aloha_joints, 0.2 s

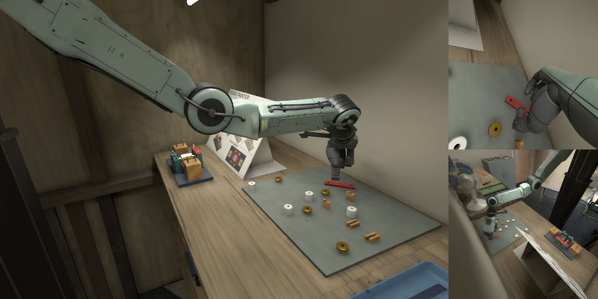R joints -9 44 44 26 -63 -59, 783 198 876, 7 -9 -99, 51 86 -4, 21, tips 22 28 128, 23 84 130, 8 53 89, -13 48 80. Torso joints 711. Base. Camera 383 -501 1277, 6 93 -37, 99 -9 -7
[-0.157, 0.769, 0.769, 0.448, -1.100, -1.028, 0.19, 0.022, 0.028, 0.128, 0.023, 0.084, 0.130, 0.008, 0.053, 0.089, -0.013, 0.048, 0.080, 0.711, 0.000, 0.000, 0.000]

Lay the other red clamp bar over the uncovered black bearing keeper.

[-0.161, 0.775, 0.727, 0.457, -1.057, -1.045, 0.19, 0.023, 0.028, 0.129, 0.023, 0.085, 0.130, 0.008, 0.053, 0.089, -0.013, 0.048, 0.080, 0.711, 0.000, 0.000, 0.000]
